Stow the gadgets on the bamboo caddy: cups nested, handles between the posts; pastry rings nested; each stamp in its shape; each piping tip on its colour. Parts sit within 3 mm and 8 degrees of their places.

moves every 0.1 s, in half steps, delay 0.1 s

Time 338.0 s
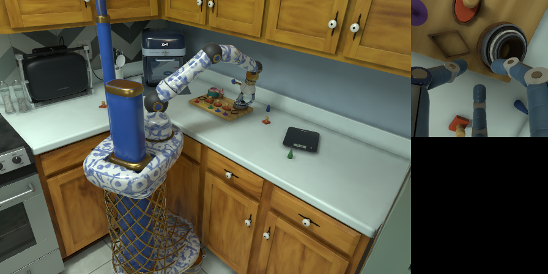C529 R568677665488593535577486562035t500474647i522513647m478513646e513590597

R592514449486528495500
R589514449486528495500
R583514454488526493500
R571512460488522493500
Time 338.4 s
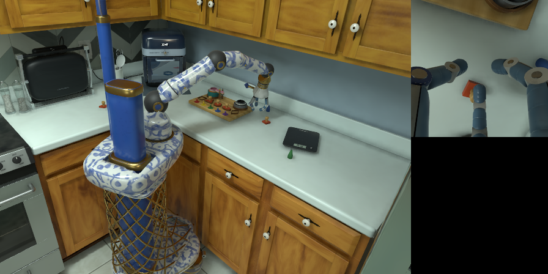C529 R587680654496596527588490547035t500474647i522513647m478513646e519600599

R551508471492516494500
R533506482495510496500
R516502492
R506500499500502497500
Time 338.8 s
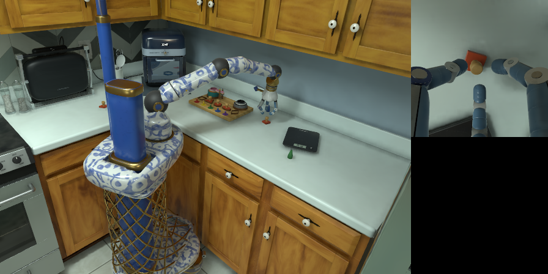C529 R598682647502598521592490537035t500474647i522513647m478513646e523608601

hold
hold
R500508500
R502516501
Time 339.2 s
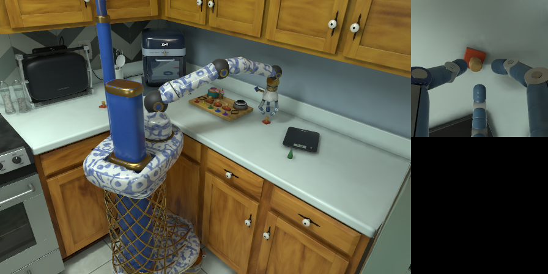C529 R599682647503598520593489536035t500474647i522513647m478513646e523608601

R502530501500498500500
R500538500
R500536500
R500522500
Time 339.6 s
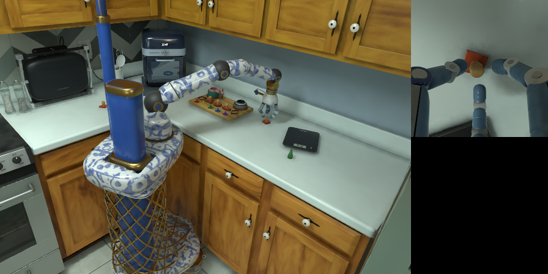C529 R599688647503598520592490537035t500474647i522513647m478513646e524610601

R500510500
R500504500
hold
hold
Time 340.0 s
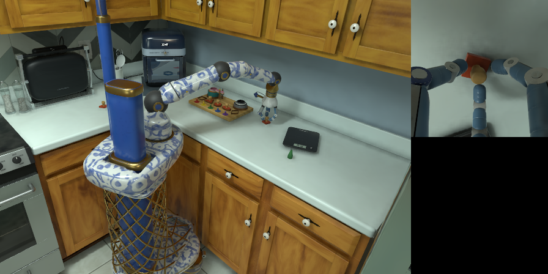C529 R599691647503598520592489537035t500474647i522513647m478513646e525611601

Rt500503500i498498500m502499500
Rt500505500i496497500m504498500
Rt500505500
Rt500505500i495498500m504497500
Rt500505500i495498500m504497500
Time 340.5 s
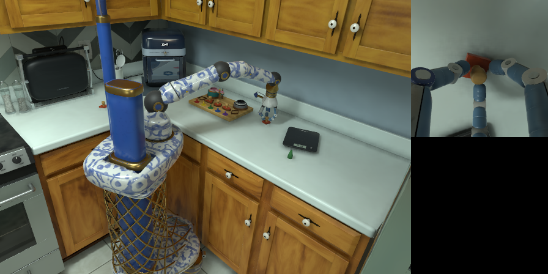C529 R599691647503598520592489537027t500479647i519511647m481511647e525611601

Rt500505500i495498500m504497500
Rt500505500i496497500m504498500
Rt500500499i496497500m501500500
Rt500502499i498499499m502499499
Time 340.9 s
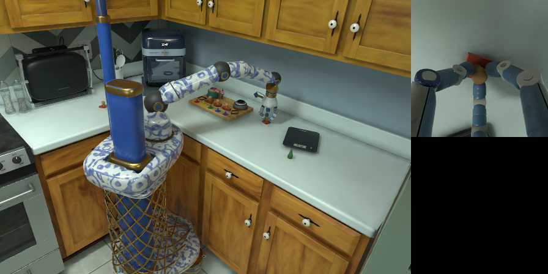C529 R599691647503598520592489537018t500483647i514509647m484509647e525611601

Rt500505498i494497497m506496497
Rt500509497i491495495m510493495
Rt500507497i493496496m509494496
hold
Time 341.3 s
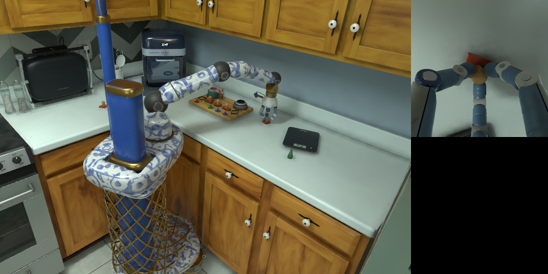C529 R599691647503598520592489537016t500484647i513508647m485509647e525611601

hold
R500488500
R496474502
R485458511
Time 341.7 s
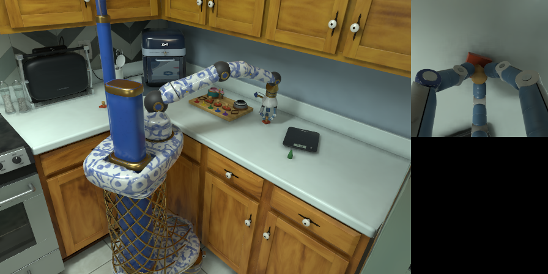C529 R599690647503598520592489537016t500484646i513508646m485509647e525611601

R469450519500498500500
R448446534499496502500e470446500
R430448548499494502500e462440504
R419456557502494501500e453438513
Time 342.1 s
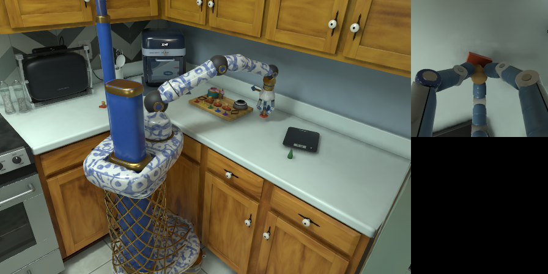C529 R593681651503598520592489538016t500484646i513508646m485509647e520602602

R412466559502494501500t500507497i492495496m509494495e451444516
R411472561499494502500m510493495
R411474561499494502500t500508496i491494495m511493494
R411480561499492502500t500509496i490494495m511492494
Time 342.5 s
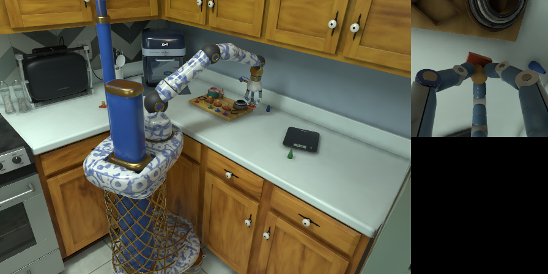C529 R576673663502598521590489542016t500484646i513508646m485509647e510590605

R409488560500492503500
R409494563502494501500
R409498563500494500500t500506498i494496497m508495496
R409500563500494500500
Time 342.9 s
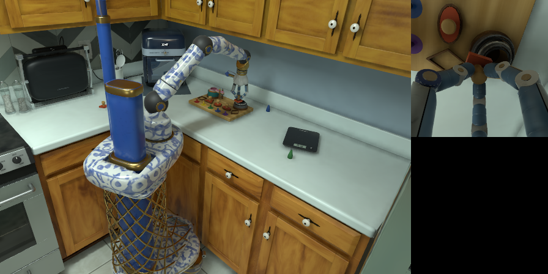C529 R557670676500598521588490546015t500484646i513508646m485508647e501584609

R409500563500492503500t500506497
R408500561500492503500
R408502561499494502500
R409500563500494500500
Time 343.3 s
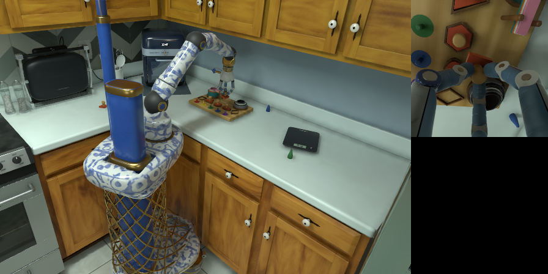C529 R537670689499598521586490551016t500484647i513507646m485508647e493581614

R409500563502492501500
R415504559502492501500
R421510554
R434524546500496500500
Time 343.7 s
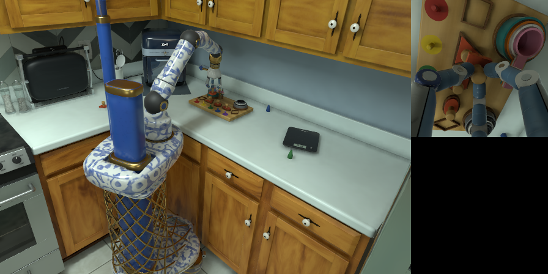C529 R519671702498598520583490555016t500484646i513507646m485508647e486581621

R450536535
R467534525502496501500
R478524513t500507497m508494495
R487514508
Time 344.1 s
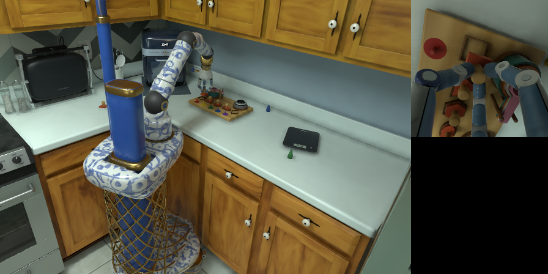C529 R507677710497598520582491557016t500484646i513507646m485508647e483584627

R492508504
R495506504
hold
hold
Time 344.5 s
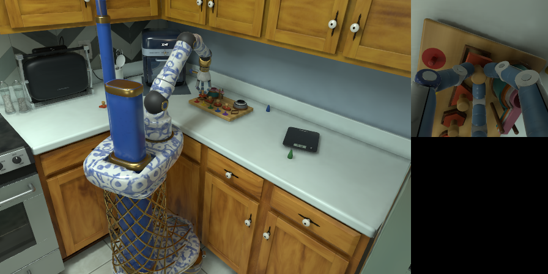C529 R505679712497598521581491557016t500484646i513507646m485508646e482585628

hold
R500500500
hold
R499500502496498499500
R499500502494498498500
R499500502494498498500
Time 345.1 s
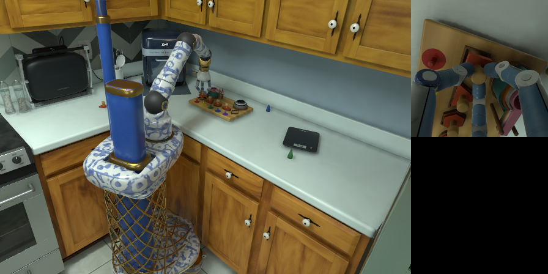C529 R505680712497598519581491558016t500484646i513507646m485508646e482585628

R497500500493498500500
R499502502
R499506502
R500506500
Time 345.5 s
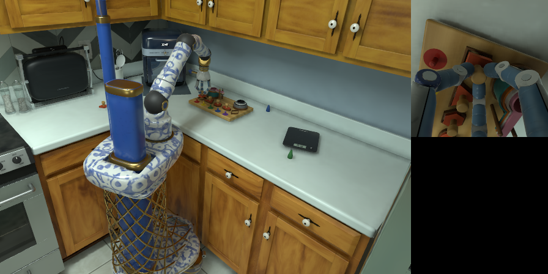C529 R505680712497599515580493559016t500484646i513507646m485508646e482587631

hold
hold
R500500500500498500500
hold
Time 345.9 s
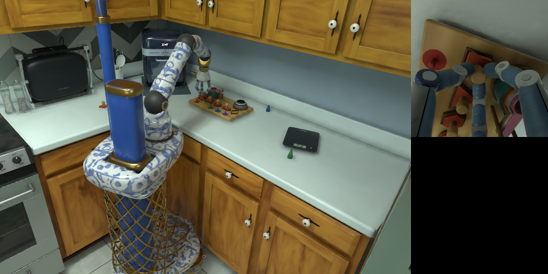C529 R505681712497599515580493559016t500484646i513507646m485508646e482587631

hold
R500502500
R500504500
R500506500e508502499
R500506500
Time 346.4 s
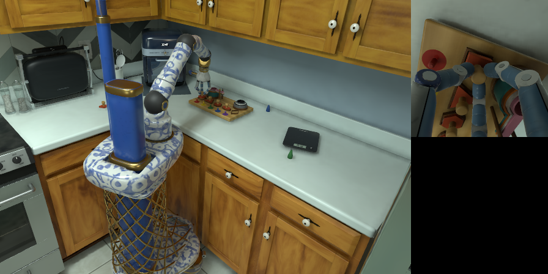C529 R505682712497599515580493560016t500484646i513507646m485508646e482588631

R501506498
R498508499
R498508499
R500510500t499508497i494495497m510493495
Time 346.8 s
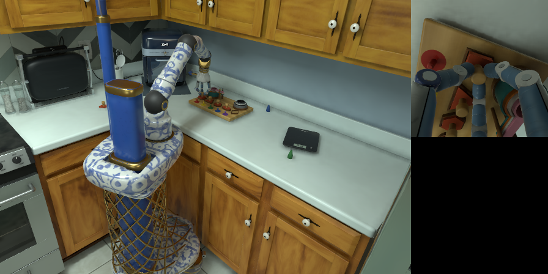C529 R505683712497599515580493560016t500484646i512508646m485508646e483588631

Ri493494496m512492494
Rt499509496
Rt499508496
Rt499508496
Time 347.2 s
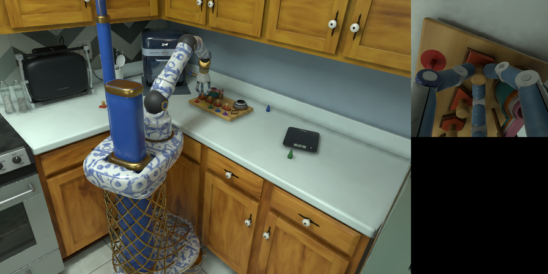C529 R505683712497599515580493560015t500485646i512508645m484508647e484588631

Rt499508497
R498498503
R498488503
R499482502
R498480499t499508496i495496497m511494494
